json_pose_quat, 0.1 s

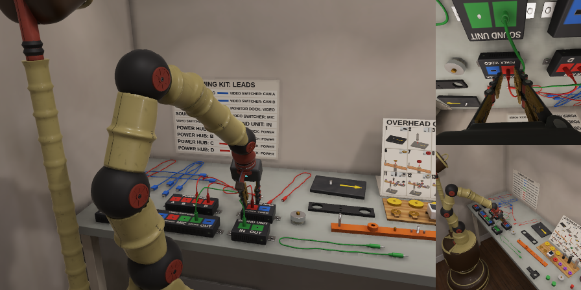R 512 -67 897, 44 6 -89, -13 99 0, 29. Base. Camera -564 -446 1489, 86 40 -33, 41 -91 -4
{"arm": {"position": [0.512, -0.067, 0.897], "rotation": [0.229, -0.064, 0.971, 0.015], "gripper": 0.029}, "base": [0.000, 0.000, 0.000]}

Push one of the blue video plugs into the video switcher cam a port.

{"arm": {"position": [0.489, -0.072, 0.929], "rotation": [0.158, -0.065, 0.985, 0.010]}}
